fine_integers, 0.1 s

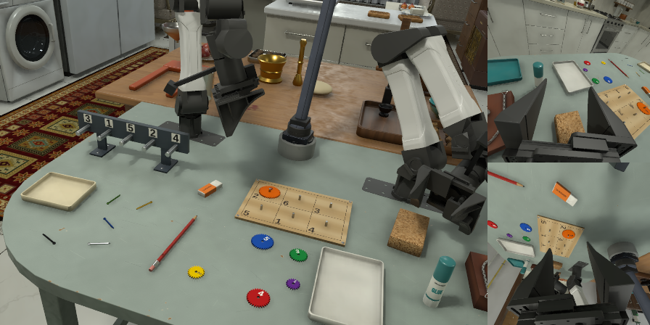R 252 -93 151, -2 37 -93, -83 -52 -19, 62. L 280 339 129, 89 -37 -26, -37 -93 4, 75. Camera 993 263 544, -80 -33 -50, -42 90 7
25220,-9342,15104,-24708,13181,2813,6200,28025,33880,12857,22708,-4027,17259,7500

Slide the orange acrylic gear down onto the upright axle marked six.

24385,-4555,14331,-26671,10992,1754,6200,28025,33880,12856,22708,-4027,17259,7500
